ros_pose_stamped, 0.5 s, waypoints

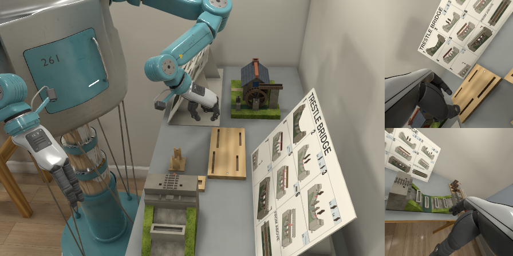R 405 -188 238, 0 0 -100, 100 0 0, 96, tips 15 -12 123, 21 106 124, 4 106 125. L 386 258 155, -16 23 -96, -76 -65 -3, 17, tips 16 -24 124, 16 -68 125, 6 -44 74. Base. Camera 955 -299 768, -58 51 -63, 69 73 -4
right_pose: {position: {x: 0.4047, y: -0.1880, z: 0.2377}, orientation: {x: 0.707, y: 0.707, z: 0.000, w: 0.001}}
right_gripper: {position: 0.0960}
right_thumb: {thumb_x: 0.0150, thumb_y: -0.0120, thumb_z: 0.1231}
right_index: {index_x: 0.0212, index_y: 0.1056, index_z: 0.1243}
right_middle: {middle_x: 0.0040, middle_y: 0.1063, middle_z: 0.1253}
left_pose: {position: {x: 0.3857, y: 0.2580, z: 0.1547}, orientation: {x: -0.900, y: 0.411, z: 0.123, w: 0.071}}
left_gripper: {position: 0.0168}
left_thumb: {thumb_x: 0.0156, thumb_y: -0.0242, thumb_z: 0.1243}
left_index: {index_x: 0.0157, index_y: -0.0683, index_z: 0.1253}
left_middle: {middle_x: 0.0059, middle_y: -0.0437, middle_z: 0.0738}
base: {forward: 0.0000, left: 0.0000, turn_left: 0.000}

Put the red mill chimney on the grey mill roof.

right_pose: {position: {x: 0.4046, y: -0.1881, z: 0.2375}, orientation: {x: 0.707, y: 0.707, z: 0.000, w: 0.000}}
left_pose: {position: {x: 0.4067, y: 0.1234, z: 0.1129}, orientation: {x: -0.896, y: 0.412, z: 0.147, w: 0.080}}
left_gripper: {position: 0.0071}
left_thumb: {thumb_x: 0.0157, thumb_y: -0.0331, thumb_z: 0.1231}
left_index: {index_x: 0.0157, index_y: -0.0597, index_z: 0.1242}
left_middle: {middle_x: 0.0060, middle_y: -0.0439, middle_z: 0.0729}
